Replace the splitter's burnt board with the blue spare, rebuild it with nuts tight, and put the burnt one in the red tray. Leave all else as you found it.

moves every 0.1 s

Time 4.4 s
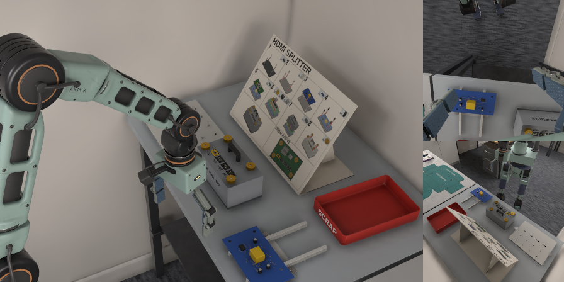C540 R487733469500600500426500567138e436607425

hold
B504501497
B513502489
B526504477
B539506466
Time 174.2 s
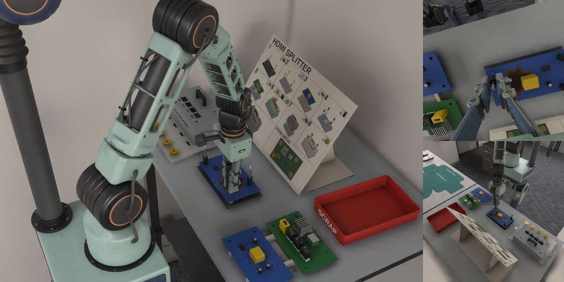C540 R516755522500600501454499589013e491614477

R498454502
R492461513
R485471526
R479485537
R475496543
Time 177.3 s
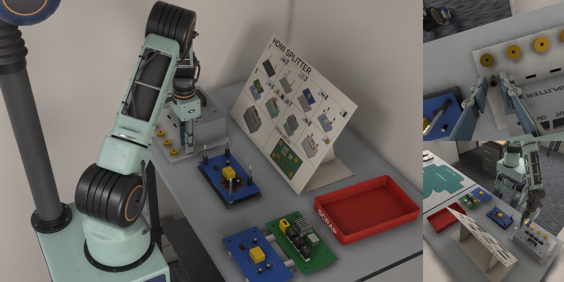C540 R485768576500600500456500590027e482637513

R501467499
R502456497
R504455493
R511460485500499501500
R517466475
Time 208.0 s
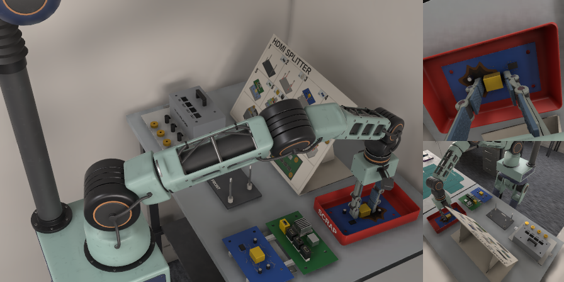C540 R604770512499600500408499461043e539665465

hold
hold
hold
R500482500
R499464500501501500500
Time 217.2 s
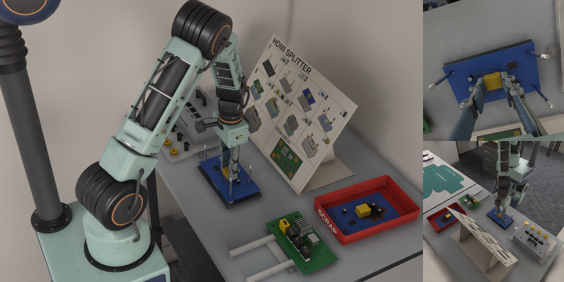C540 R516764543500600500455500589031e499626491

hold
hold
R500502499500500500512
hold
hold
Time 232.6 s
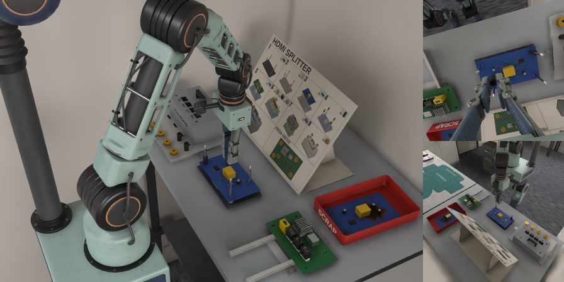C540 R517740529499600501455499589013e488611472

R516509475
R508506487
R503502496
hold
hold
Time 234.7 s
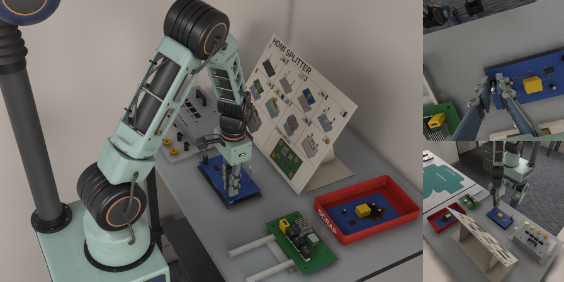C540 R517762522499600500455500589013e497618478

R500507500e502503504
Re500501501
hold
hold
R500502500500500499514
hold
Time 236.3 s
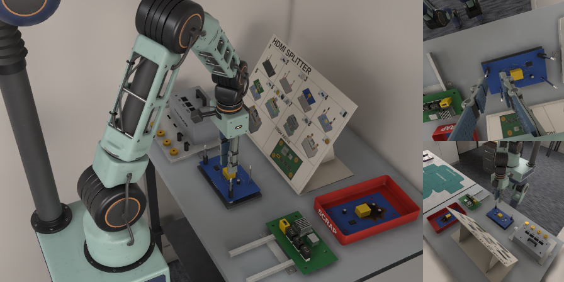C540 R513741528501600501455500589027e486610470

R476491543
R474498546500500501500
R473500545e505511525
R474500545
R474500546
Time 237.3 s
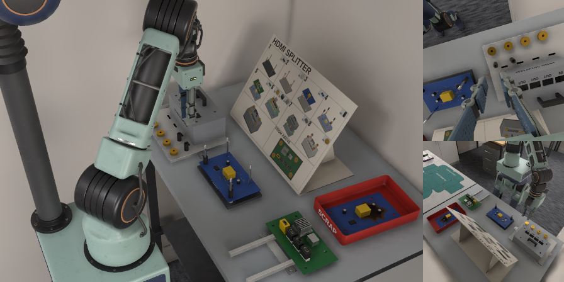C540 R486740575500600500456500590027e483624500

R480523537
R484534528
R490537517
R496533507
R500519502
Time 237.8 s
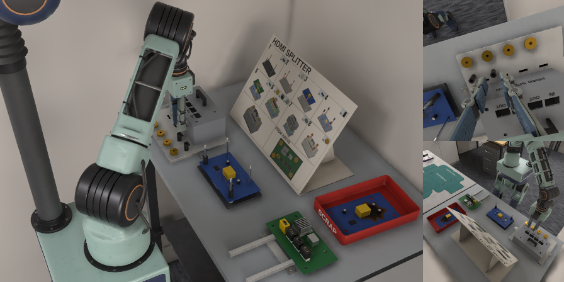C540 R479757588500600500455500590027e481638515

R500506500
hold
hold
R500509500e504506503
R500518500
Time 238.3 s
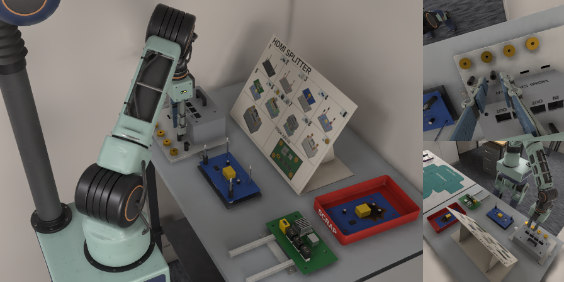C540 R479761588500600501455500589027e482639515

R500521501
R500518500
R499510500
R500503500
hold
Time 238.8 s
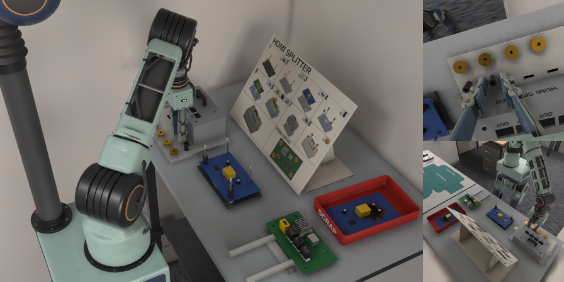C540 R479767588500600501455499589027e482643518

R500500500500500500482
R500500500
hold
hold
hold
R500500500500500500496
R500500500500500500504
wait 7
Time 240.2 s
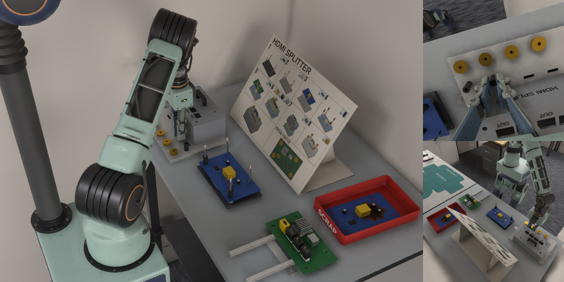C540 R479767588500600501455499589013e483643518

R500482500
R501463499
R505453496
R512453492
R524460485
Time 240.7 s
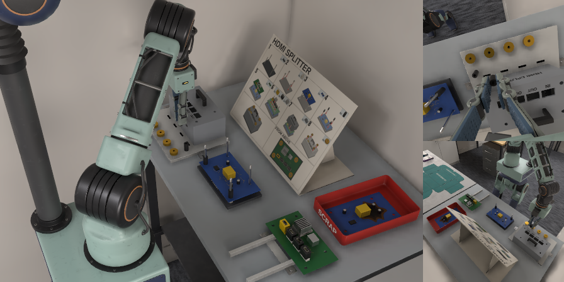C540 R480751587500600501455499589013e482633510

R534470478
R540484474
R544493472499499500500
R545499470e520493479
R543501471
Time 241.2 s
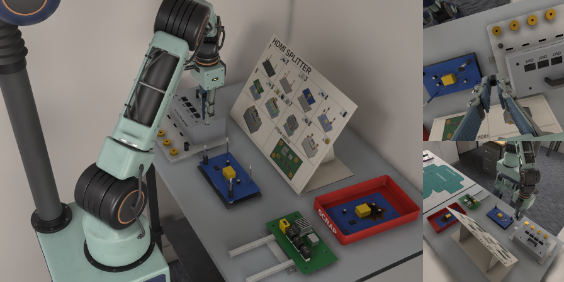C540 R503740572500600501455499589013e491625497

R536505477
R526508484
R514507491
R504502497
hold
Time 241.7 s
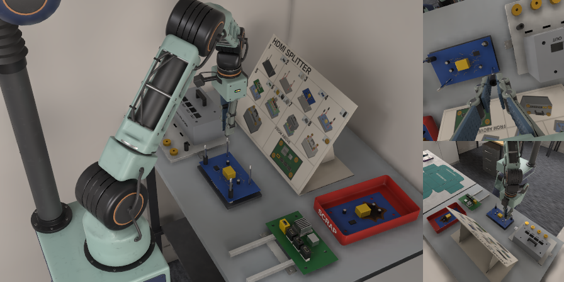C540 R515742564500600501455499589013e496625493

R500500501500499500500
hold
R500500500500500500500
hold
R501504499
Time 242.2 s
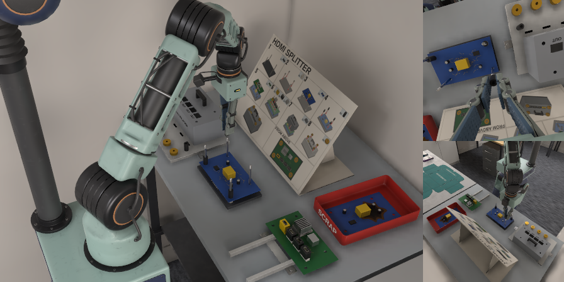C540 R515742564500600500454500589013e496625493

R502508499
R502508500
R500506500
R500505500
R500504500
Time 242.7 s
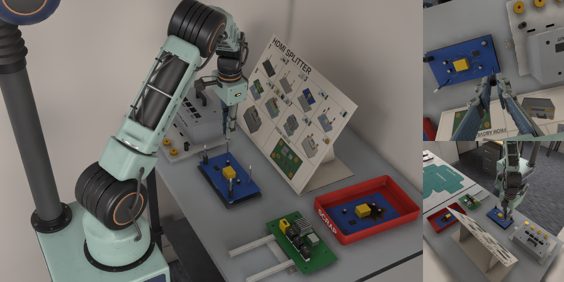C540 R515746564500600500454500589013e497626494

R500502500
hold
R500500500
hold
R500502500
R500514500
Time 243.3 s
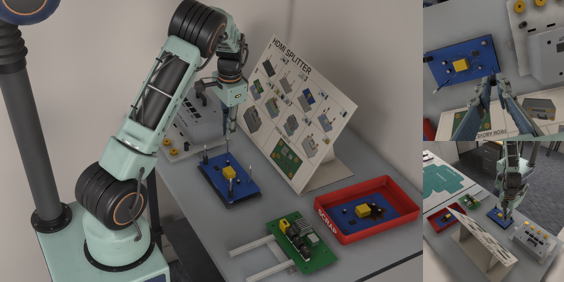C540 R515747564500600500454500589013e497627494

R500526500
R500533500
R500532500
R500523500
R500515500
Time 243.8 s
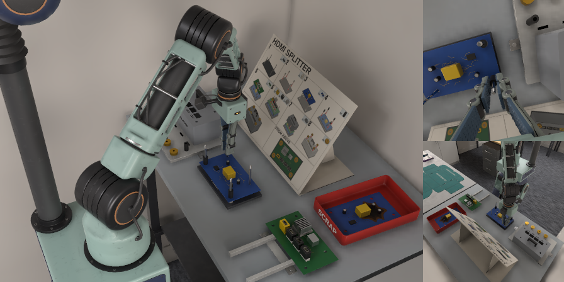C540 R515762564500600500454500589013e500634500

R500507500
hold
hold
R500501500500500500514
hold
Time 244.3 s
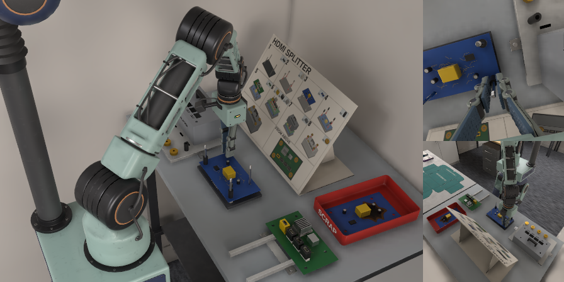C540 R515763564500600500454500589013e500634501

hold
hold
hold
hold
R500484500
R500468500
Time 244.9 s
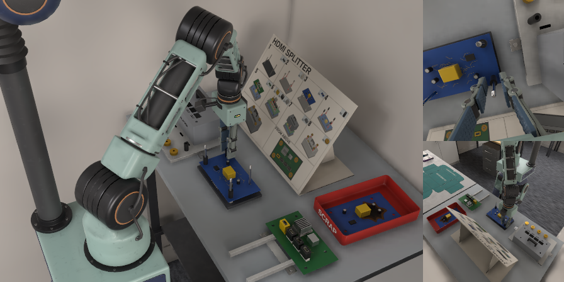C540 R515761564500600501454500589027e499633500

R500459499
R497457501e493482483
R486462506
R474472510
R463486514500501500500
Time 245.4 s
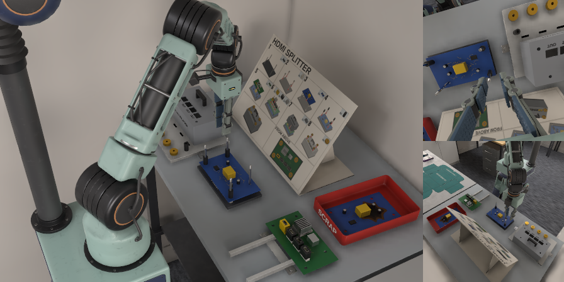C540 R510741566500600501454499589027e493624493

R459497516
R458506517
R460514516
R467526513500501501500
R476534509
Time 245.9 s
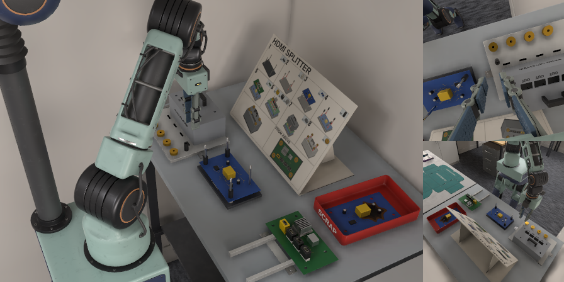C540 R488746575500600501455500589027e485626502

R488534505
R494529502500500500500
R499516501
R500505500
hold
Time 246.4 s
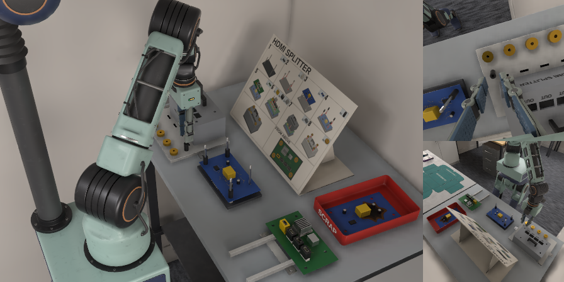C540 R485758576500600500456500590027e485632508

hold
R500509501
R499518501
R499521500
R500518500
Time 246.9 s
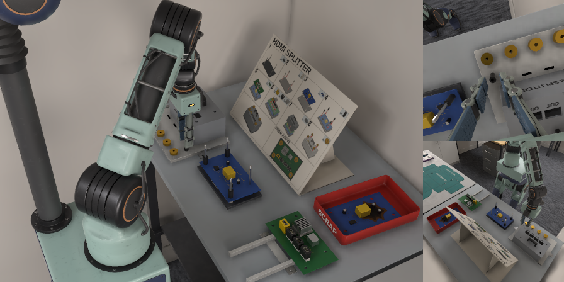C540 R484763576500600500456500590027e485635511

R500510500
R500503500
hold
R500500500500500500482
hold
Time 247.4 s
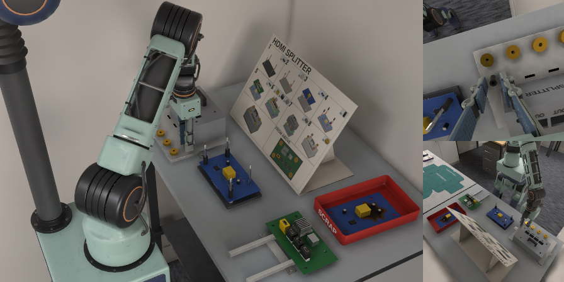C540 R484767576500600501456500590027e485637512

hold
hold
hold
hold
R500500500500500500496
R500500500500500500504
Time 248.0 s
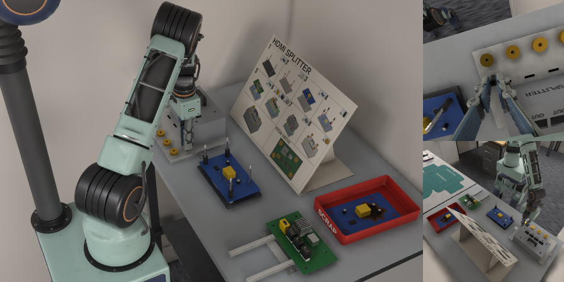C540 R484767576500600500456500590013e485637512

hold
hold
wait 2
R500483500
R501466499e501483484
R504456496
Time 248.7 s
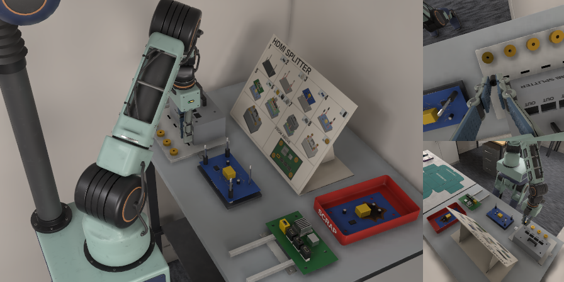C540 R485757576500600501456499590013e485633508

R510454491
R518460484
R526469476
R533482470
R536492468499499500500
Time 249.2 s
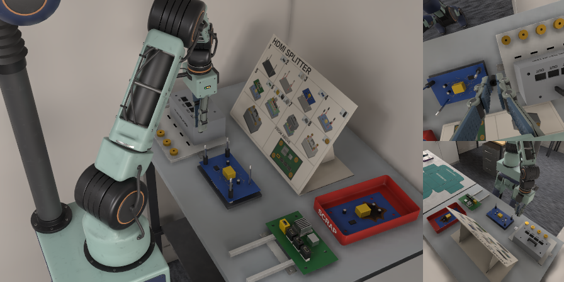C540 R498740564500600501456499590013e487621493

R538498467
R538500466
R538500466
R538500466500499500500
R538500467
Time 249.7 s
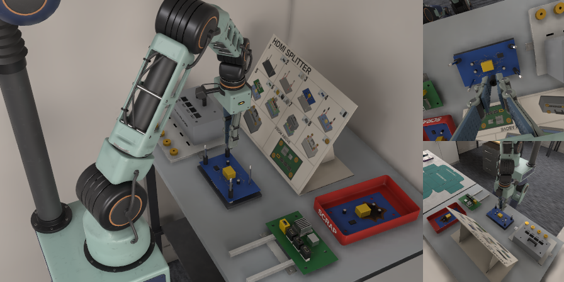C540 R519740546500600501454499589013e493617481

R536501467
R530505473e512501486
R522508481
R511507491
hold
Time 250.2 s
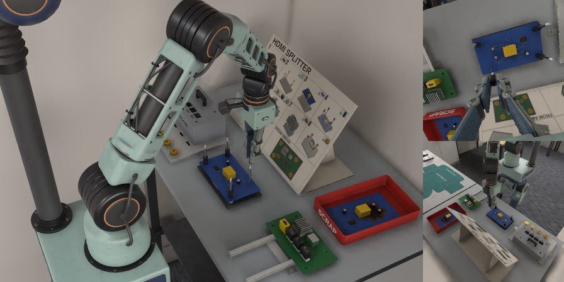C540 R531743535499600501454499589013e498617475

hold
hold
R500503499
R499507499
R499507500
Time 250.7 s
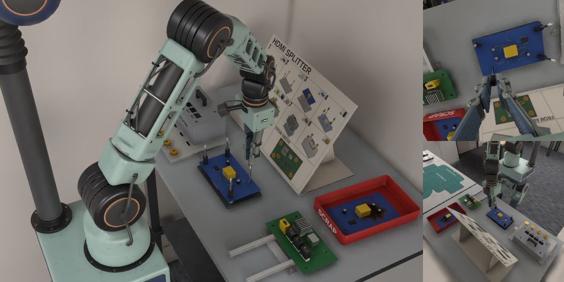C540 R530745535500600500454499589013e498617475

R500505500
R501505500
R500505500
hold
hold
R500500500
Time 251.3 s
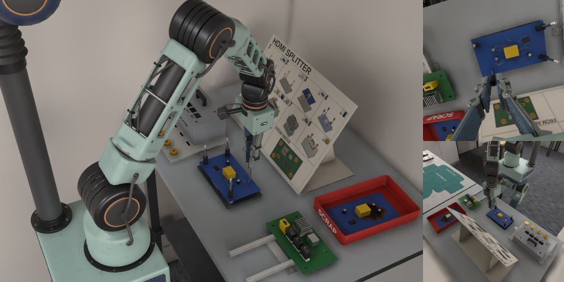C540 R530746535500600501454499589013e499618476

hold
R500502500
R500514500
R500527500
R500532501
R501530500
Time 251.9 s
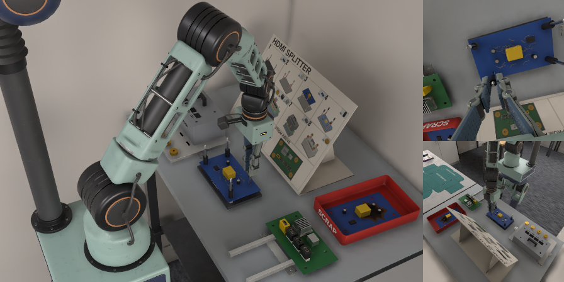C540 R530755535499600500454500589013e503623480

R500523500
R500515500
R500506500
hold
R500503500
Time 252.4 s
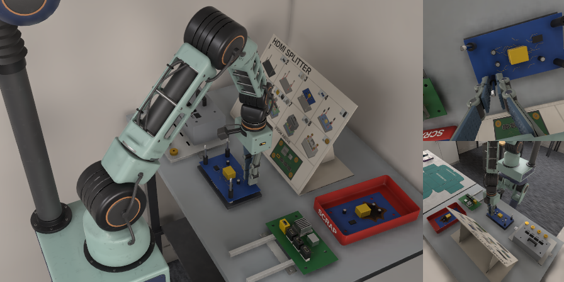C540 R530763535500600501454499589013e505626483

hold
R500503500500500500514
hold
hold
hold
hold
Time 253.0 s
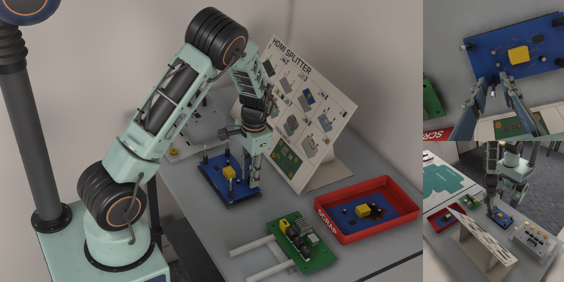C540 R530764535500600500454499589027e506626484

hold
hold
R500483500
R500467500
R500457499
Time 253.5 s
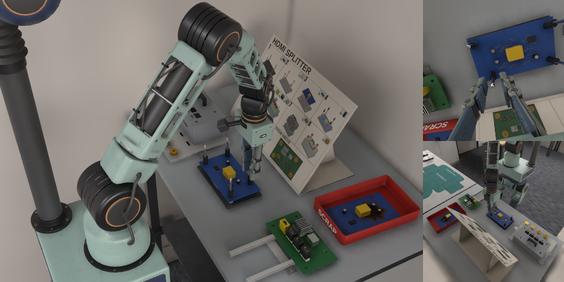C540 R530754535500600501454499589027e503623481

R502456496500497500505
R511466485500486500500
R521478472499475500500
R527491464499468500500e510497470
R528498462500466500500
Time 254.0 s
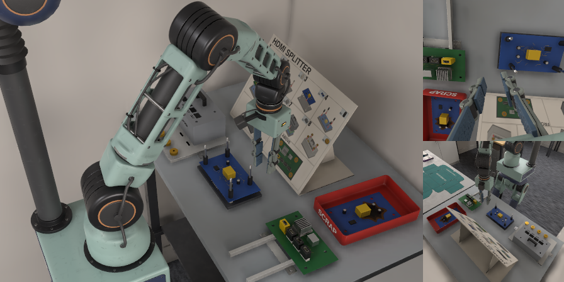C540 R539741522500600501424500565032e500616467

R529500460500465500500
R529500460500464500500
R529500460499464499500
R529500461499465499500
R529501461500465500500
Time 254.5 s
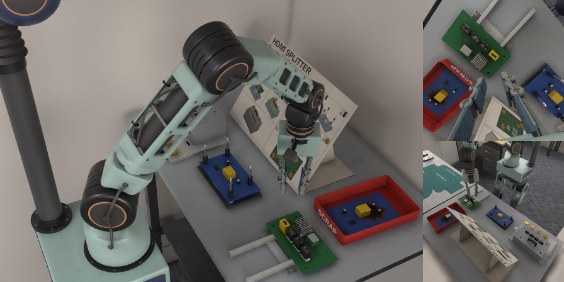C540 R555741500500600501400500503032e506617451

R529503461500465500500
R526513464500468499500
R522522470499472499500
R514528481499482499500
R507527491500492499500e516515494
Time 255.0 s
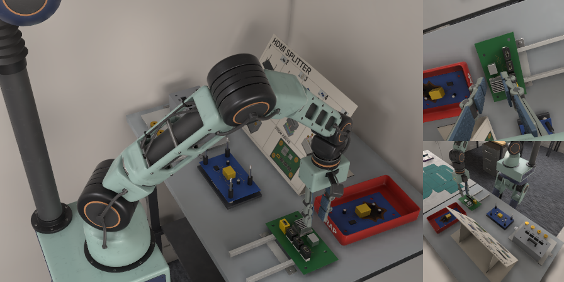C540 R566751485500600501410500457032e515624439

R501517497
R500506500500499500500
hold
hold
R499513500
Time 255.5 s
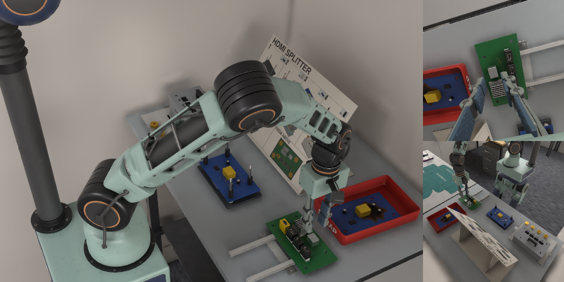C540 R567754485500600501411500455032e518627438

R499526500
R500530500
R500526500
R500515500
R500505500500500499500
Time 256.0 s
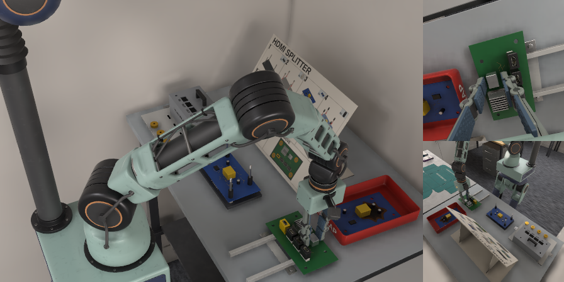C540 R567766485499600501411500455032e524633441

hold
R499499500500500500480
R500499500
hold
hold
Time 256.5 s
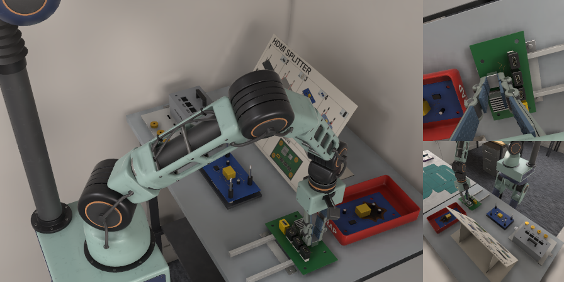C540 R566766485500600501411500455020e524633441

hold
hold
R500500500500500500492
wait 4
R500484500
R499468501
R497457505
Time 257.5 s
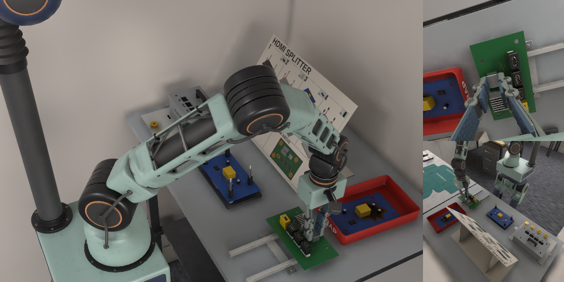C540 R566760485500600501411501455019e520629440

R494456511
R487464522
R481475533
R477487540
R477495542e499499520
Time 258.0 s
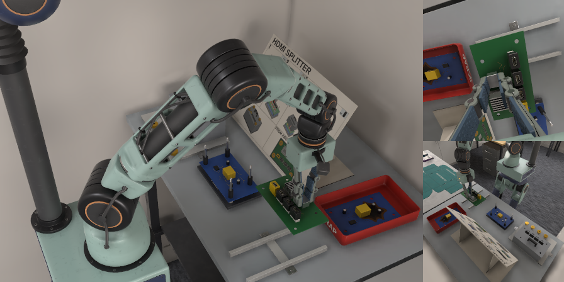C540 R558743498500600500411501455019e511621445

R476500542e502502520
R476500542
R475499542
R475499543500499500500
R476500542
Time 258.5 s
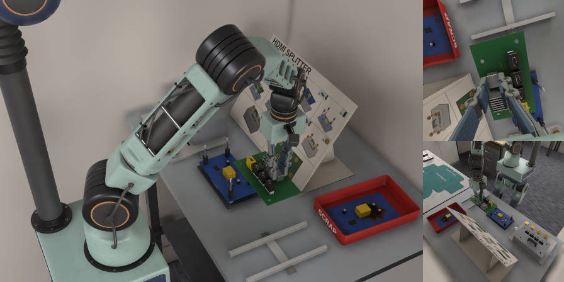C540 R545743522501600500411500455019e511622459

R476500543501499501500
R476499541
R476499541
R479500536
R484500527
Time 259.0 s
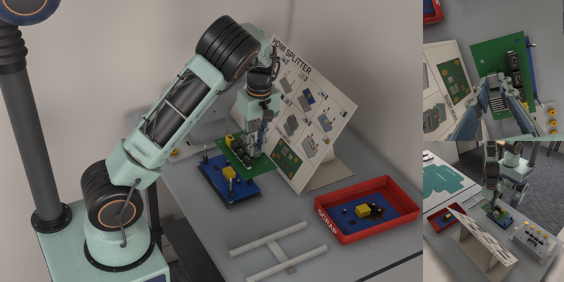C540 R532743544500600500411500454019e511625473

R492499514
hold
R500499500
hold
R498500499
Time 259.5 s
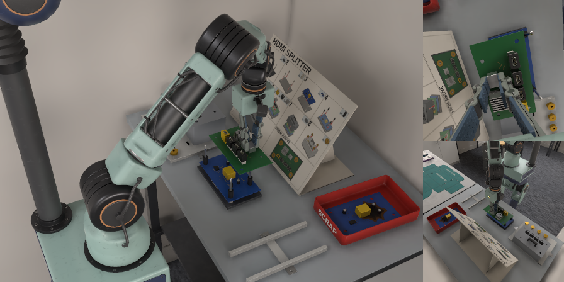C540 R530743548500600501411500454019e510626476

R491500493
R484500488501500499500e493490491
R482502486
R485505489
R491505494500499500500
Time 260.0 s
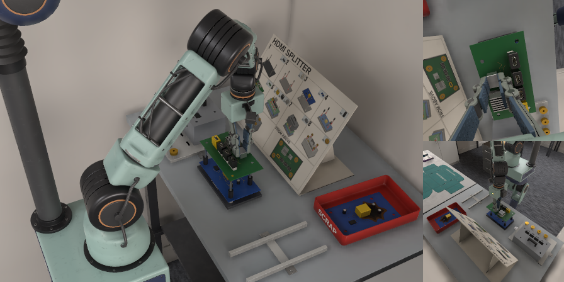C540 R524744543501600502411502454019e507622472

R497504498
R500504500
R500505500
hold
hold
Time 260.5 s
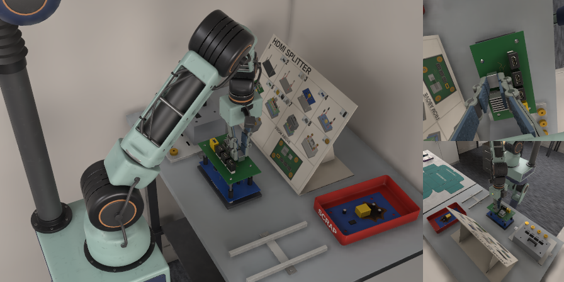C540 R522746542501600503412502453019e508622472

R499502500
hold
R499503500
R499511500
R499520500
R499523500
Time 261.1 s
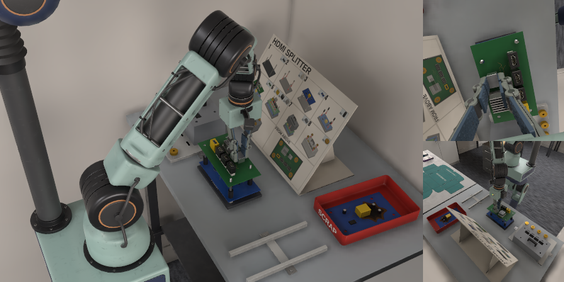C540 R522748542501600503412503453019e508623474

R499530500
R499533500
R499530499
R497514501
hold
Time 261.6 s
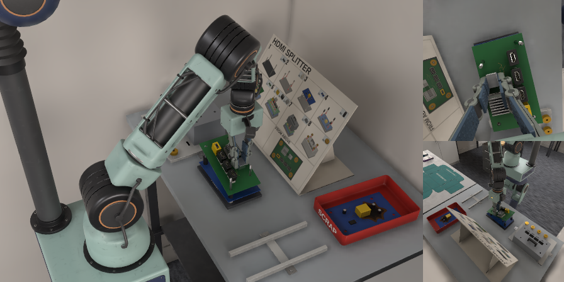C540 R523753542500600503412502453020e511626475

hold
R497507502
R497502502
R496501502
R496501502
